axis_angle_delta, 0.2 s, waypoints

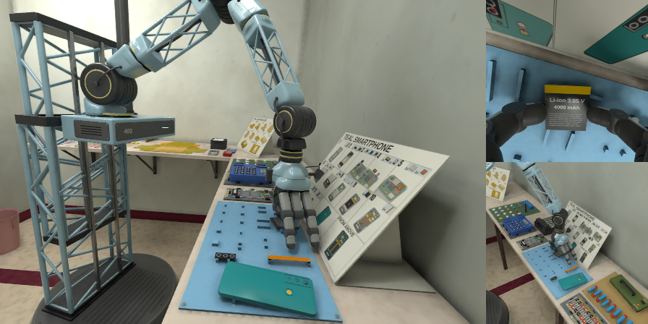R 714 -83 16, 1 0 -100, 45 -89 0, 49, tips 0 -37 159, 30 115 165, 0 35 162, -30 115 165. Camera 740 -684 314, -25 94 -22, 96 27 6

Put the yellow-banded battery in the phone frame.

position: -0.1 0.0 0.6; rotation: 0.07 0.04 -1.00 0.3; gripper: 3.3; thumb: 0.0 0.2 -0.1; index: 0.0 -0.4 0.3; middle: 0.0 -0.3 -0.1; ring: 0.0 -0.5 0.3
